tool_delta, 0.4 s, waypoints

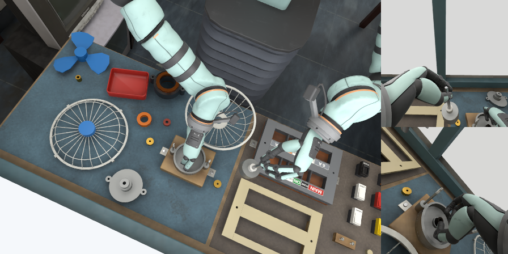R 75 701 186, -3 100 -7, -39 -8 -92, 11, tips 14 23 91, 15 56 92, 5 37 62. L 216 519 133, -70 72 2, 3 1 100, 0, tips 13 -33 104, 20 -44 105, 6 -47 105. Base. Camera 756, 10 93 37, 99 -11 0

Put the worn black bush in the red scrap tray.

R500499514500500500500t500501500i500500500m500500499 L500500499500500500500t500488495i499503499m499508496 B500500500
